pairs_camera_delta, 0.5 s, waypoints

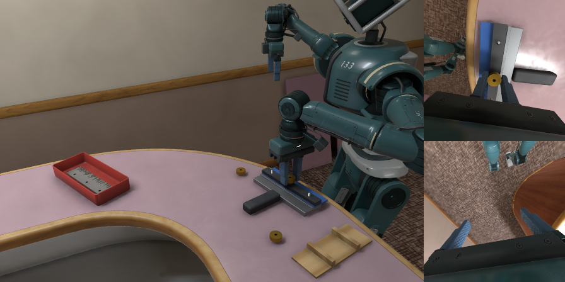R 234 -259 1399, 5 89 45, 5 45 -89, 110. L 209 98 985, 5 89 45, -89 24 -38, 28. Base. Camera 590, -5 -89 -45

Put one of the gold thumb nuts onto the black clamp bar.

R: position x=+0 y=+0 z=+0 | L: position x=+0 y=-1 z=+0 rotation rx=+3.1 ry=+57.7 rz=+29.3 grip=-5
